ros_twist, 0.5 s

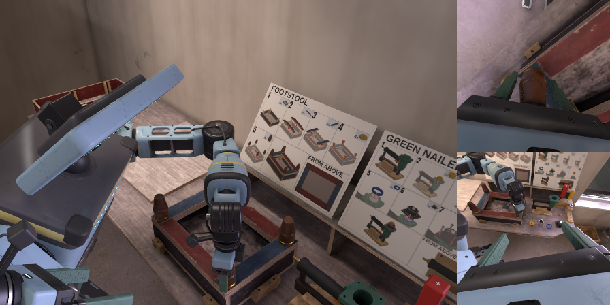R 293 -303 464, 59 59 -56, 80 -53 28, 110. L 446 4 124, -1 0 -100, 10 99 0, 64. Base. Camera 513 -632 923, -8 84 -54, 100 9 -1

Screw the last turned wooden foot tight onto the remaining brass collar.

right_twist: {linear: {x: 0.000, y: 0.000, z: 0.000}, angular: {x: 0.00, y: 0.00, z: 0.00}}
right_gripper: {position: 0.110}
left_twist: {linear: {x: -0.007, y: -0.008, z: 0.087}, angular: {x: -0.02, y: 0.09, z: 0.36}}
left_gripper: {position: 0.063}
cmd_vel: {linear: {x: 0.000, y: 0.000}, angular: {z: 0.000}}
